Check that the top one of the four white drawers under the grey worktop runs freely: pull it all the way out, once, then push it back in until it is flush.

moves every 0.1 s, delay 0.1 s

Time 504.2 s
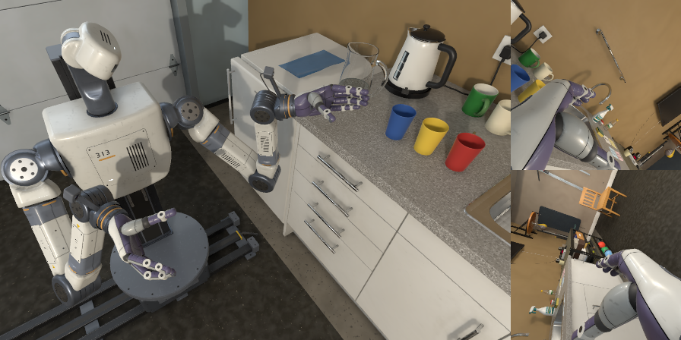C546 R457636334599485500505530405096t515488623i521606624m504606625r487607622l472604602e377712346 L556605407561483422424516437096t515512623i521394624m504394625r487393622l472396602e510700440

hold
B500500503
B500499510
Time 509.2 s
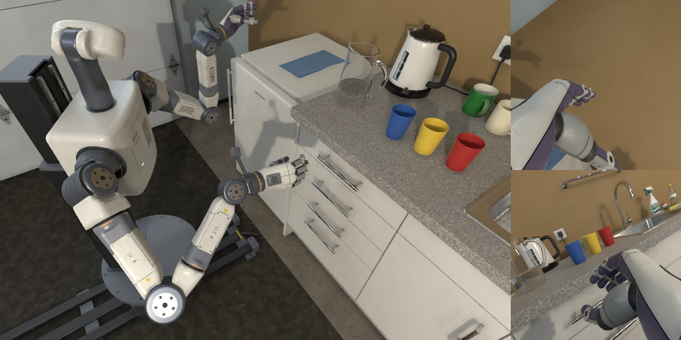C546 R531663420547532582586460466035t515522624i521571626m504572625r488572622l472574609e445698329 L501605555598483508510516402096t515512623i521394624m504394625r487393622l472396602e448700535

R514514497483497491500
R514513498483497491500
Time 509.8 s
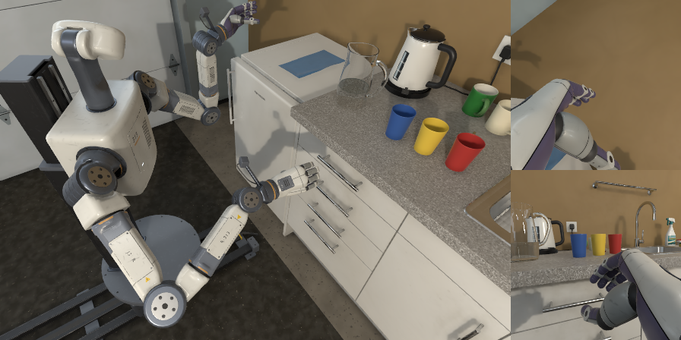C546 R539672418550551570578438490035t515522625i521572626m504572625r488572622l472574609e448689324 L501605555598483508510516402096t515512623i521394624m504394625r487393622l472396602e448700535

R511511501483497491500e509485498
R510511503483497492500
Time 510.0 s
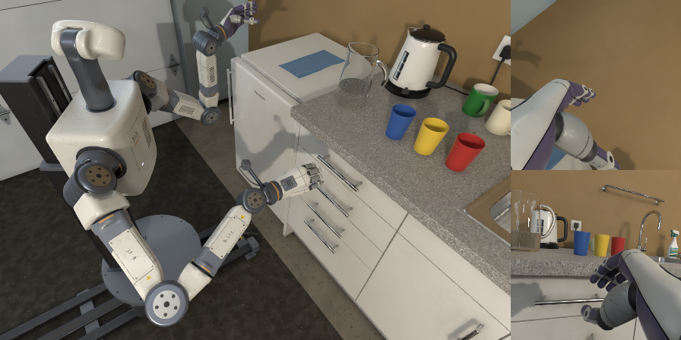C546 R542675418552556565574432499035t515522625i521572626m504572625r488572622l472574609e450686323 L501605555598483508511516402096t515512623i521394624m504394625r487393622l472396602e448700535

R510511503483497491500
R510511504483497491500
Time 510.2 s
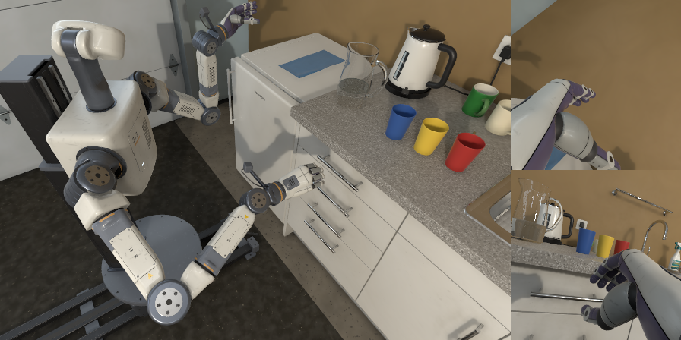C546 R544677418554560559570429509035t515522625i521572626m504572625r488572622l472574609e452683323 L501605555598483508510516402096t515512623i521394624m504394625r487393622l472396602e448700535

R509510505483498491500
R507508505485498492500
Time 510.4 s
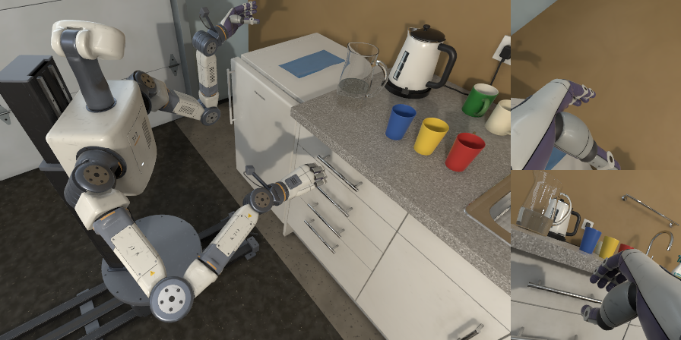C546 R546680419557563553565426519035t515522625i521572626m504572625r488572622l472574609e453681323 L501605555598483508511516402096t515512623i521394624m504394625r487393622l472396602e448700535

R506507505488498494500
R504505503491498496500
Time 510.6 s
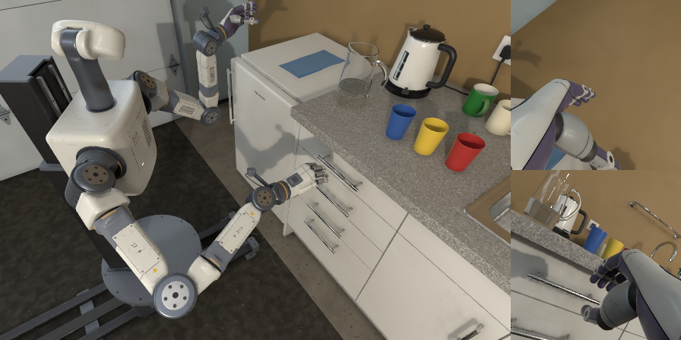C546 R548681420560565546560425528035t515522625i521572626m504572625r488572622l472574609e455679324 L501605555598483508511516402096t515512623i521394624m504394625r487393622l472396602e448700535

R503503502493499497500
hold
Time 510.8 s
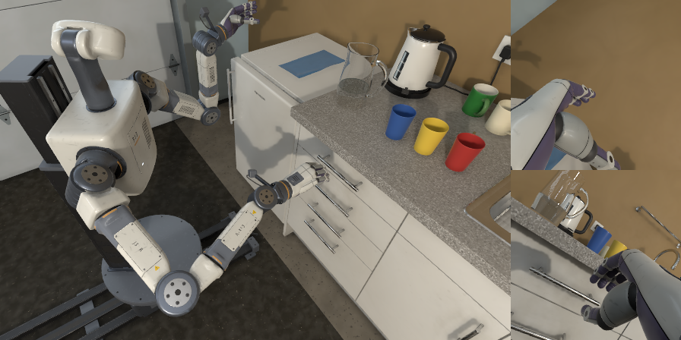C546 R549683420561567543557426534035t515522625i521572626m504572625r488572622l472574609e457678325 L501605555598483508511516402096t515512623i521394624m504394625r487393622l472396602e448700535

R501501501
hold
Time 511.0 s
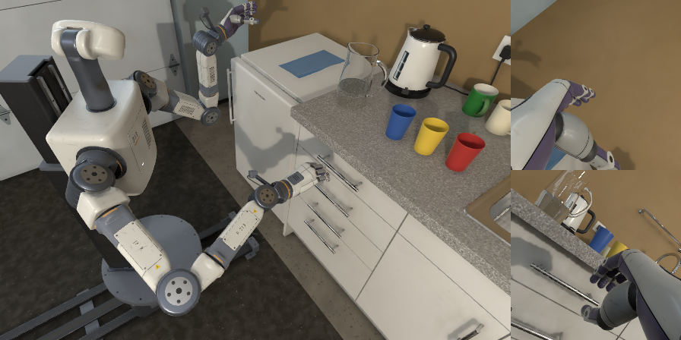C546 R549683420562567541556426537035t515522625i521572626m504572625r488572622l472574609e457677325 L501605555598483508510516402096t515512623i521394624m504394625r487393622l472396602e448700535

R500500500
hold
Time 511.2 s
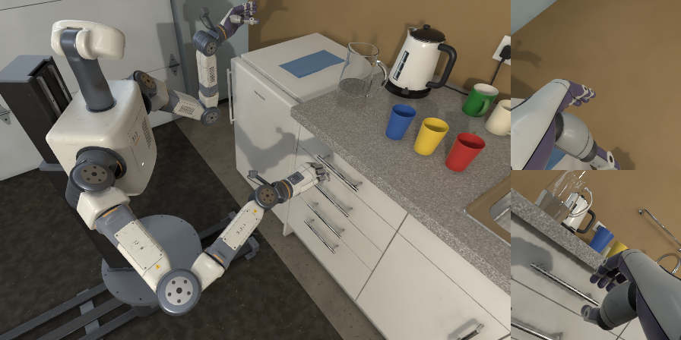C546 R549683420562567541556426537035t515522625i521572626m504572625r488572622l472574609e457677325 L501605555598483508510516402096t515512623i521394624m504394625r487393622l472396602e448700535

R502502502501500498500
R507507507504500494500
R514513513507500489500
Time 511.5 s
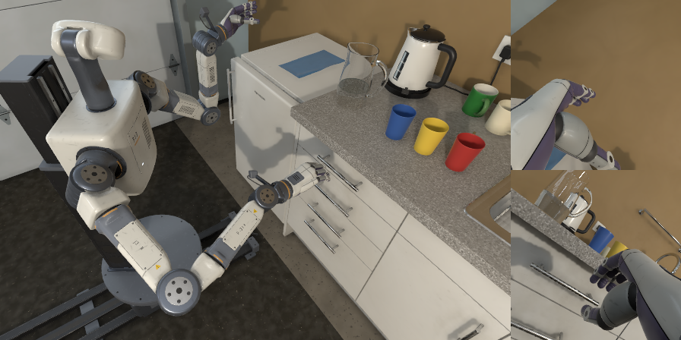C546 R549683420563566541556425536035t515522625i521572626m504572625r488572622l472574609e457678325 L501605555598483508510516402096t515512623i521394624m504394625r487393622l472396602e448700535

R520517518510500486500
R525520521511500484500
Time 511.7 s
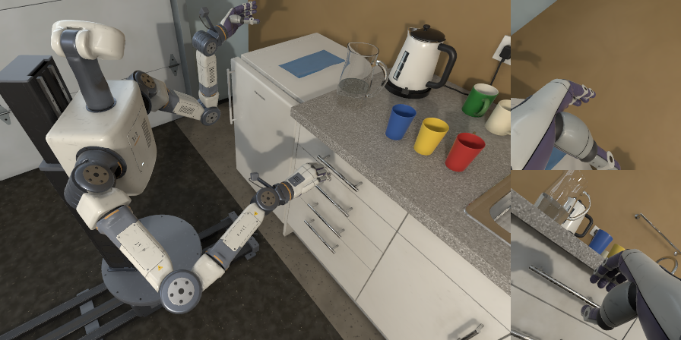C546 R552685423567560544550420533035t515522625i521572626m504572625r488572622l472574609e456686330 L500605555598483508510516402096t515512623i521394624m504394625r487393622l472396602e448700535

R528521521511500483500
R529522520510501484500
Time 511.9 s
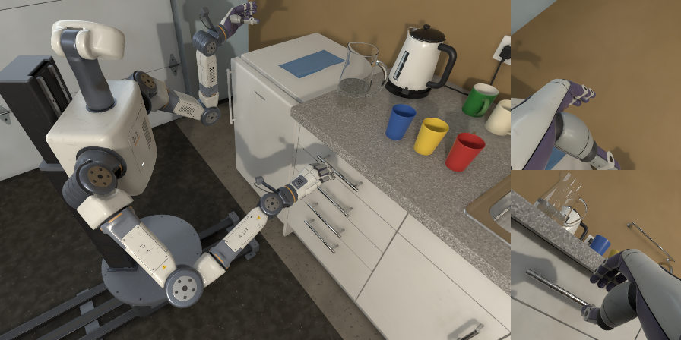C546 R557688427572549548541413527035t515522625i521572626m504572625r488572622l472574609e454700342 L501605555598483508510516402096t515512623i521394624m504394625r487393622l472396602e448700535

R528521519508501488500
R526518519506501492500
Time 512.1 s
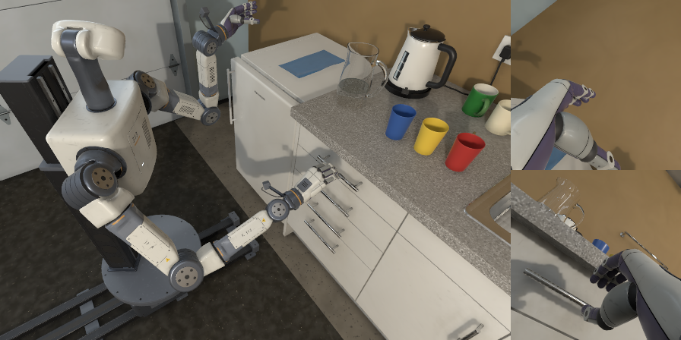C546 R563691431577538551531407521035t515522625i521572626m504572625r488572622l472574609e450711360 L501605555598483508511516402096t515512623i521394624m504394625r487393622l472396602e448700535

R523512517
R518508514
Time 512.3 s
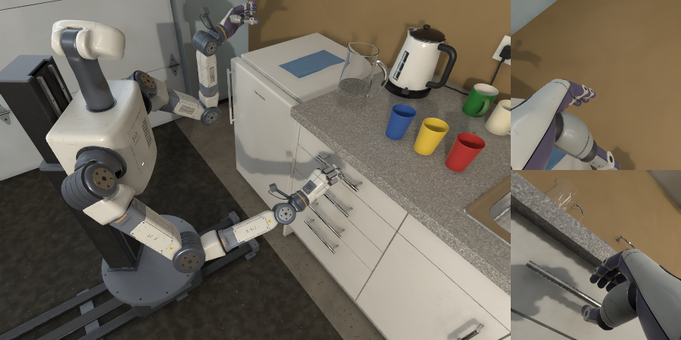C546 R569695435579531552525405517035t515522625i521572626m504572625r488572622l472574609e451713374 L501605555598483508511516402096t515512623i521394624m504394625r487393622l472396602e448700535

R514504509
R509502506500500500500
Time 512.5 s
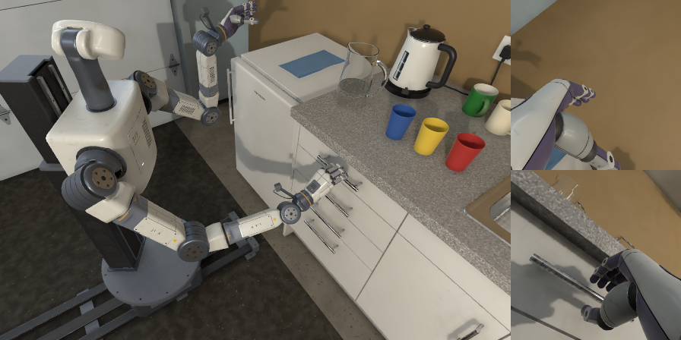C546 R573697438580529553524404516035t515522625i521572626m504572625r488572622l472574609e453711381 L501605555598483508511516402096t515512623i521394624m504394625r487393622l472396602e448700535

hold
R501500501
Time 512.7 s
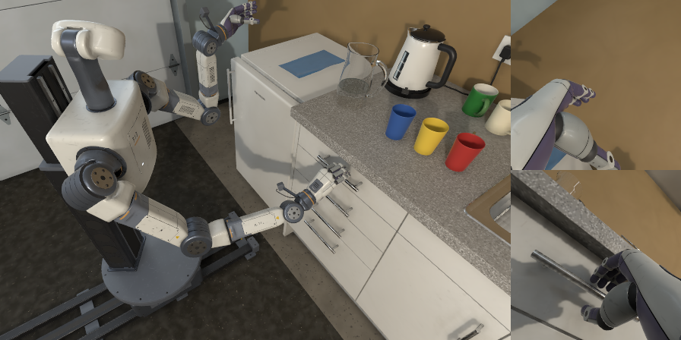C546 R575697439580529552524404516035t515522625i521572626m504572625r488572622l472574609e455710383 L501605555598483508511516402096t515512623i521394624m504394625r487393622l472396602e448700535

hold
hold
Rt500505500i500494500m500495500r500495500l500495500
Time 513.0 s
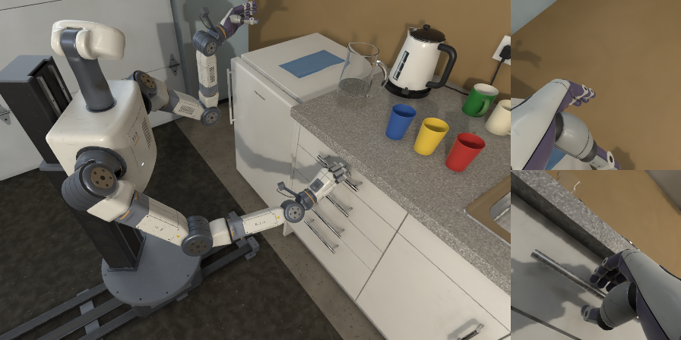C546 R575697440580529553524404516035t515522625i521572626m504572625r488572622l472574609e455710383 L501605555598483508510516402096t515512623i521394624m504394625r487393622l472396602e448700535

hold
Rt500505500i500494500m500495500r500495500l500495500
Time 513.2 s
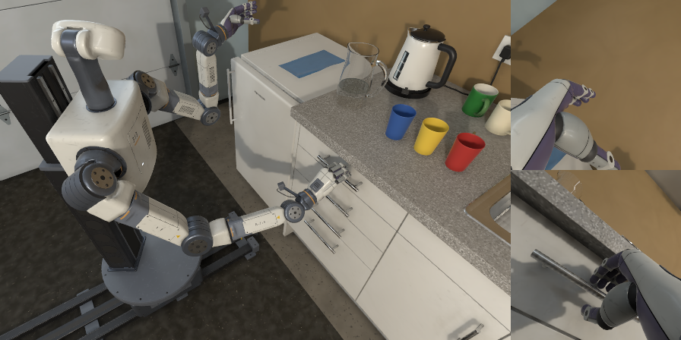C546 R575697440580529553524404516031t515524625i521569626m504570625r488570622l472572609e455710383 L501605555598483508510516402096t515512623i521394624m504394625r487393622l472396602e448700535

Rt500505500i500494500m500495500r500494500l500495500
Rt500505500i500494500m500495500r500495500l500495500
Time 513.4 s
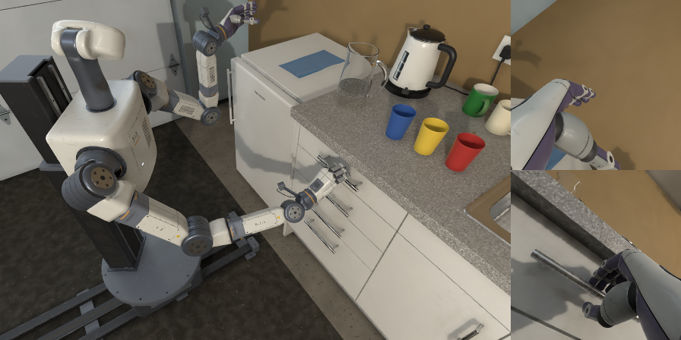C546 R575697440580529553524404516025t515527625i521566626m504567625r488567622l472569609e455710383 L501605555598483508510516402096t515512623i521394624m504394625r487393622l472396602e448700535

Rt500505500i500494500m500495500r500494500l500495500
Rt500505500i500494500m500495500r500494500l500495500
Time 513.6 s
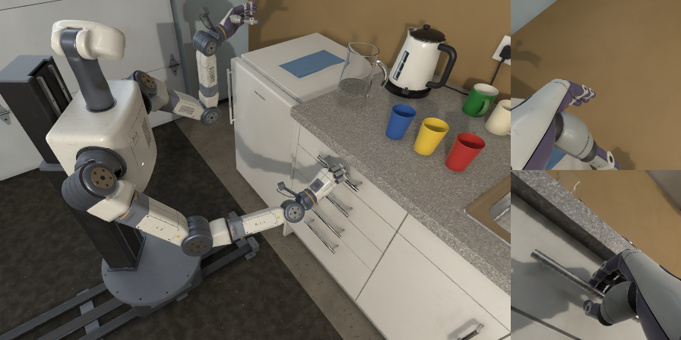C546 R575697440580529553524404516018t515530625i521562626m504563626r488563622l472566609e455710383 L501605555598483508510516402096t515512623i521394624m504394625r487393622l472396602e448700535

Rt500505500i500494500m500495500r500494500l500495500
Rt500505500i500493500m500494500r500494500l500495500
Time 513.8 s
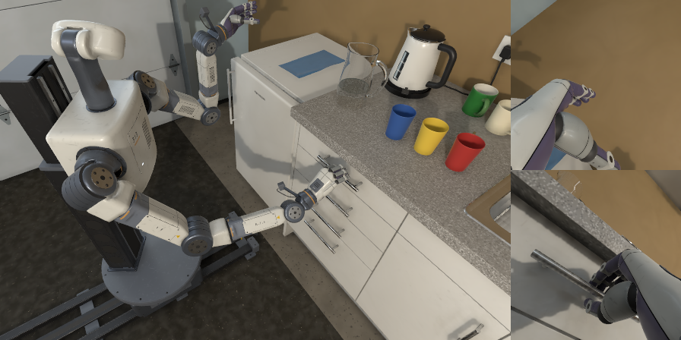C546 R575697440580529553524404516012t515533625i521558626m504561626r488560622l472563609e455710383 L501605555598483508510516402096t515512623i521394624m504394625r487393622l472396602e448700535

Rt500505500i500493500m500494500r500494500l500495500
Rt500505500m500494500r500494500l500495500
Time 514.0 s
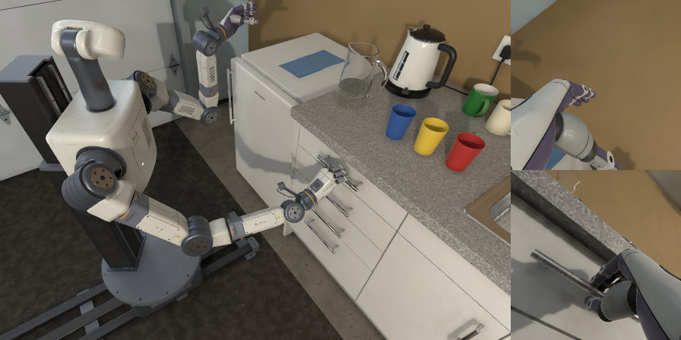C546 R575697440580529553524404516005t515536625i521555626m504557626r488556622l472560609e455710383 L501605555598483508510516402096t515512623i521394624m504394625r487393622l472396602e448700535

Rt500505500i500498499m500494500l501495500
R497501498t500506498i499492497m500498499r500498499l501492500
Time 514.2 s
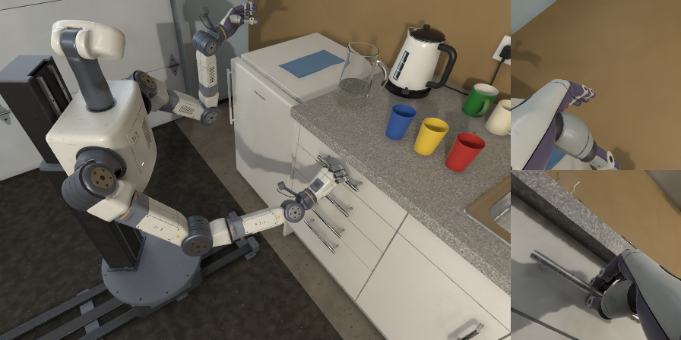C546 R575697440580529553524404516001t515537625i521554627m504553626r487554623l472557609e455710383 L500605555598483508510516402096t515512623i521394624m504394625r487393622l472396602e448700535

R491502494t502520492i499485494m500496497r501496498l501499500
R482501487499500501500t504532483i498479491m500494495r501494497l501497499
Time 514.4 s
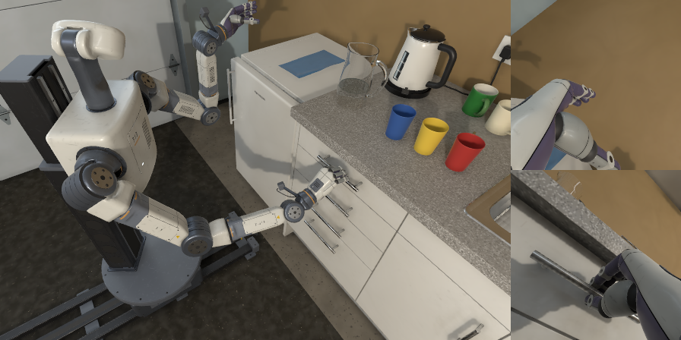C546 R575697439580529552524404516000t515538625i521553626m504552625r487554623l471555610e455710383 L501605555598483508510516402096t515512623i521394624m504394625r487393622l472396602e448700535

R471501480498500504500t505535481i497477489m501492495r501493497l502495498
R460500472497500506500t504533482i496476489l501495498
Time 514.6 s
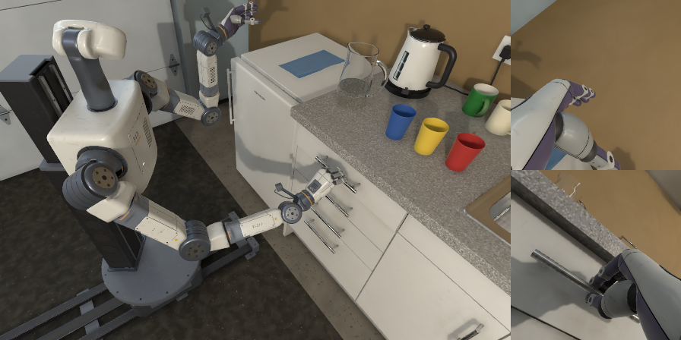C546 R572697437580531552525405518000t516540624i522553626m504551624r487553622l472556610e453711380 L501605556598483508510516402096t515512623i521394624m504394625r487393622l472396602e448700535

R452499467496500507500m501493497
R449500465496500508500m500494497r501494497
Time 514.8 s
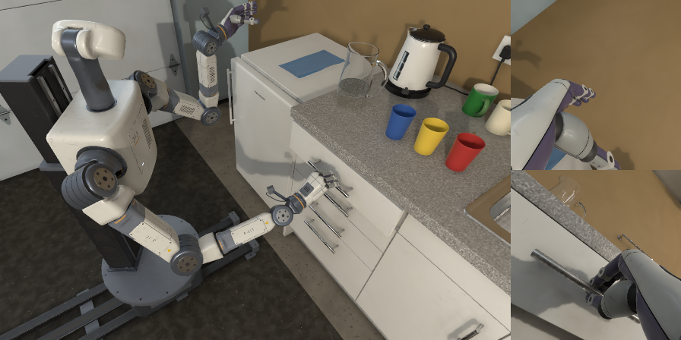C546 R563697432579535551529406520000t516540624i522552626m505550623r487552622l472555610e448715370 L501605555598483508510516402096t515512623i521394624m504394625r487393622l472396602e448700535

R448500465496500508500l501497499
R447500465497500508500
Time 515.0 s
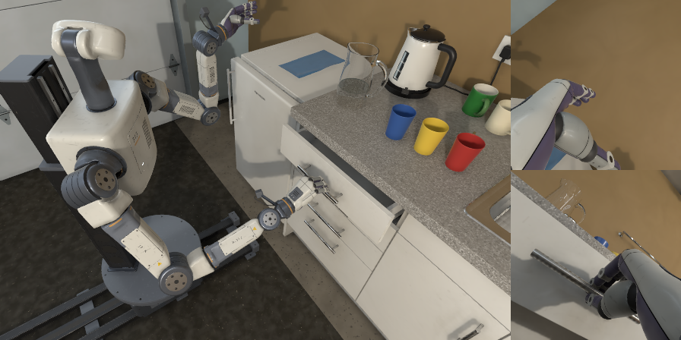C546 R553697425577541549534409523000t516540624i522552626m505550624r487552622l472555609e442715355 L501605555598483508510516402096t515512623i521394624m504394625r487393622l472396602e448700535

R448500465497500507500m500496498
R447501465497499507500
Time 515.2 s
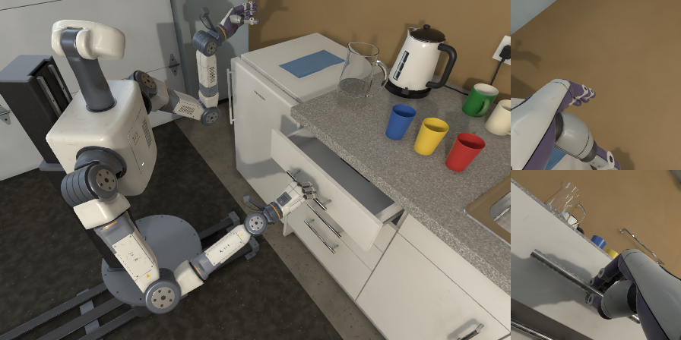C546 R543698418575546548538411525000t516540624i522552626m504549624r487552622l472555609e436713342 L501605555598483507510516402096t515512623i521394624m504394625r487393622l472396602e448700535

R448501465497499506500
R449501466498500505500
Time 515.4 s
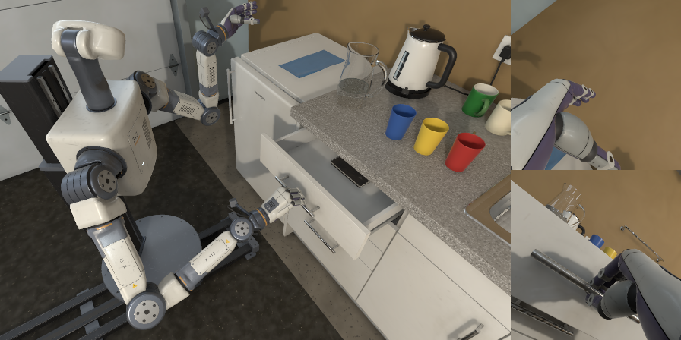C546 R532698412573550547541413528000t516540624i522552626m504550624r487552622l472555609e429709330 L501605555598483507510516402096t515512623i521394624m504394625r487393622l472396602e448700535

R449501466498500504500
R449501466499500504500
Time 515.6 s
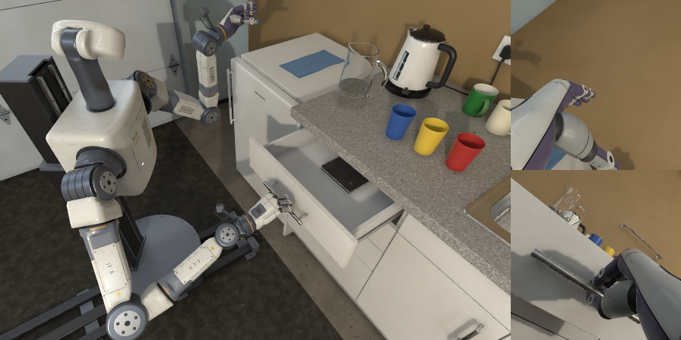C546 R522698405572552546544415529000t516540624i522552626m504549624r487552622l472555609e420705322 L501605555598483507510516402096t515512623i521394624m504394625r487393622l472396602e448700535

R448501466
R449500466500499502500
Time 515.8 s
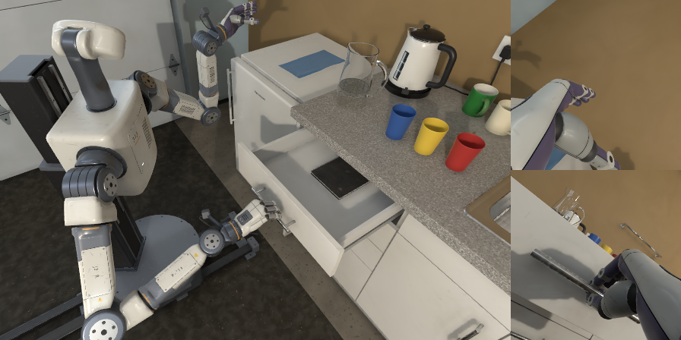C546 R512698398571554545545416530000t516540624i522552626m504549624r487552622l472555609e410702315 L501605555598483507510516402096t515512623i521394624m504394625r487393622l472396602e448700535

R449501466500499502500
R451501467
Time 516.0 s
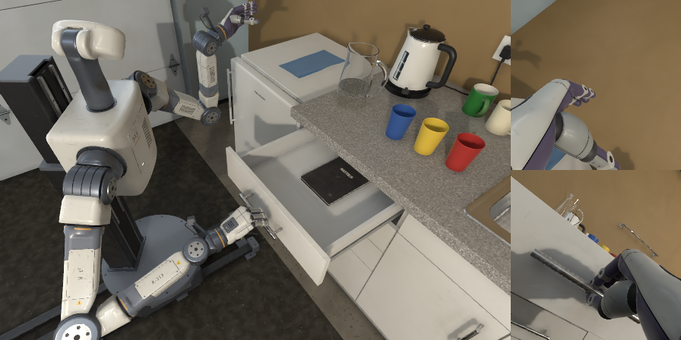C546 R502698392570555545546417531000t516540624i522552626m504549624r487552622l472555609e397699312 L501605555598483507510516402096t515512623i521394624m504394625r487393622l472396602e448700535

R452501468m500498499
R451501468
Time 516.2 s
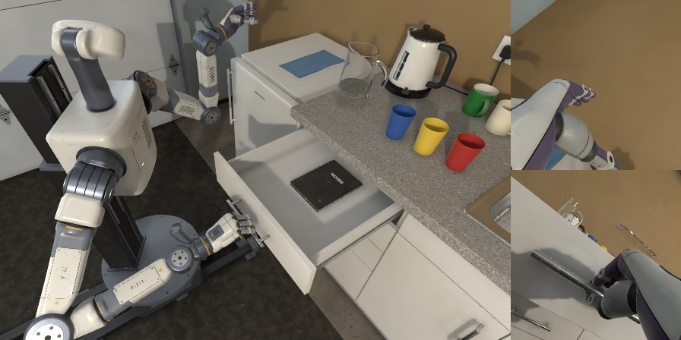C546 R493698386570556545546417531000t516540624i522551626m504549624r487552621l472555609e383695310 L501605555598483507510516402096t515512623i521394624m504394625r487393622l472396602e448700535

R449500466e425479521
R450500467e429478527
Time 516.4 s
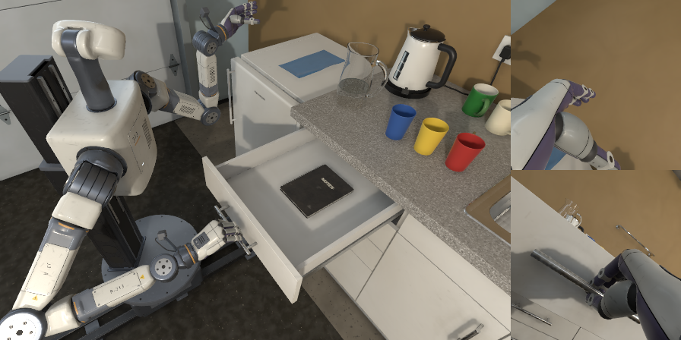C546 R483698379570556545546417531000t516540624i522552626m504549624r487552622l472555609e369691312 L501605555598483507510516402096t515512623i521394624m504394625r487393622l472396602e448700535

R456501471
R465501477
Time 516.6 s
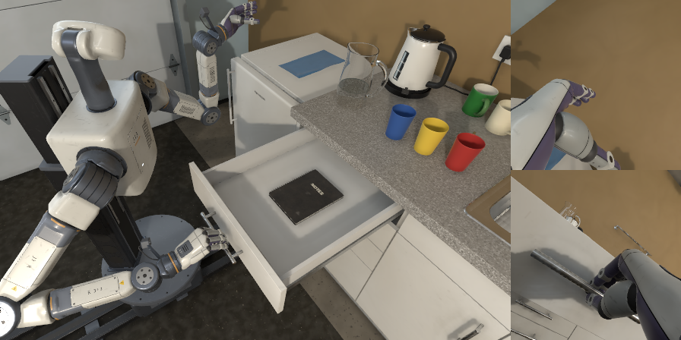C546 R473698373570556545546417531000t516540624i522551626m504549624r487552621l472555609e355687318 L501605555598483507510516402096t515512623i521394624m504394625r487393622l472396602e448700535

R475500484
R482500488
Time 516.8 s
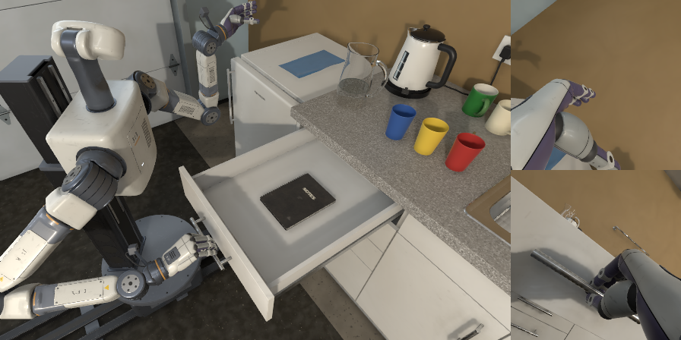C546 R467698369570556545546417531000t516540624i522551626m504549624r488551621l472556609e346683323 L501605555598483508510516402096t515512623i521394624m504394625r487393622l472396602e448700535

R487500491
R491500494
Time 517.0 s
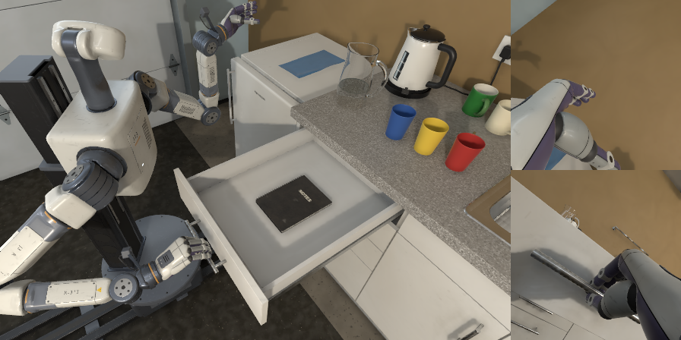C546 R464698367570556545546417531000t516541624i522552626m504550624r487552622l472556609e341681326 L501605556598483508510516402096t515512623i521394624m504394625r487393622l472396602e448700535

R491500494m501494496r501495498l501497499
hold
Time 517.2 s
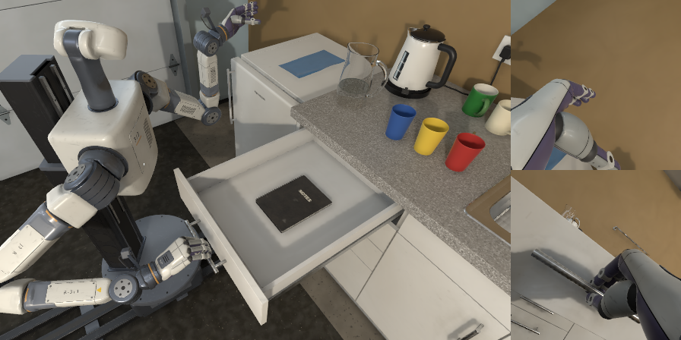C546 R464698367569556546546417532000t515541623i522553626m504550624r487553622l472556610e341680327 L502605556598483508511516402096t515512623i521394624m504394625r487393622l472396602e448700535

hold
R499500500
R508500506
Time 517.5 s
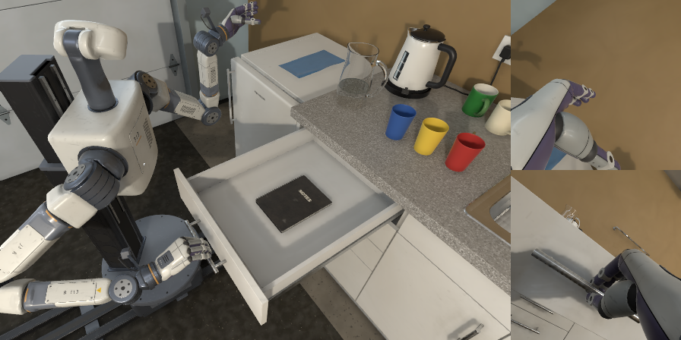C546 R464698367569556546546417532000t516541623i522554627m505550624r487553622l472557610e341680327 L501605556598483508510516402096t515512623i521394624m504394625r487393622l472396602e448700535

R520501514
R534501523i497479490r500497499l501497499
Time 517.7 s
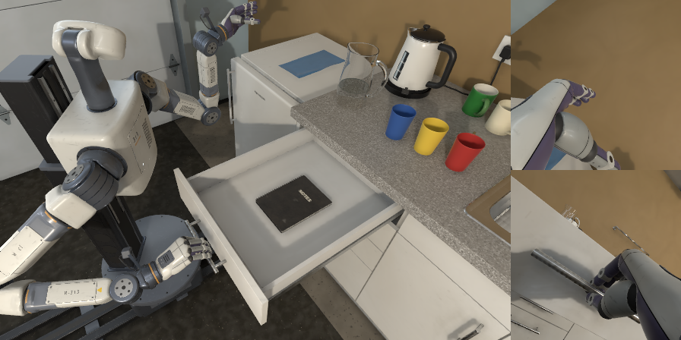C546 R465698367569556546546417531000t515541623i522551626m505548623r488551621l472556609e342681325 L501605555598483508510516402096t515512623i521394624m504394625r487393622l472396602e448700535

R546501530
R550499533t505532482i497482491r500499499
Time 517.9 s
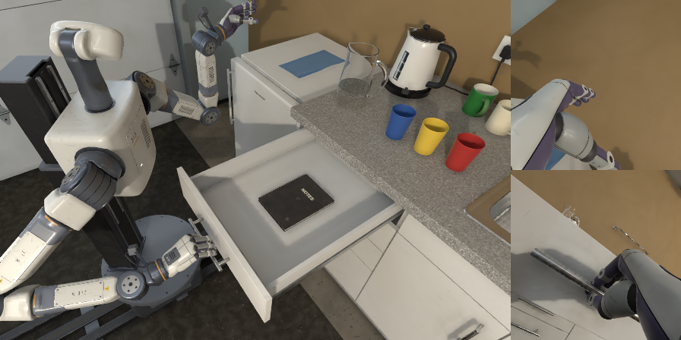C546 R470699371569556546547417530000t515542623i522549625m505547622r488548620l473554609e348684321 L500604555598482508510516402096t515512623i521394624m504394625r487393622l472396602e448700535

R551498534t505531483i498481490r500498499
R550498534t505530484m500496498
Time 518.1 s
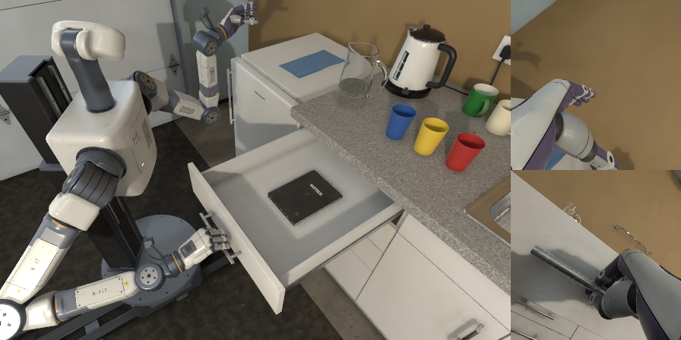C546 R480699377569555546547417530000t514543622i521549625m505548622r488548620l473554608e361690316 L501605555598483508510516402096t515512623i521394624m504394625r487393622l472396602e448700535

R549499533
R548499532
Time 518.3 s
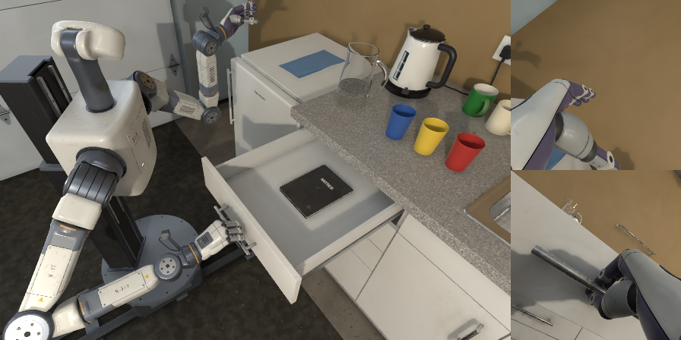C546 R490699384569555546546417530000t514543622i521549625m505548622r488546619l473554608e376694312 L501605555598483508511516402096t515512623i521394624m504394625r487393622l472396602e448700535

R549499532
R549500532500500499500
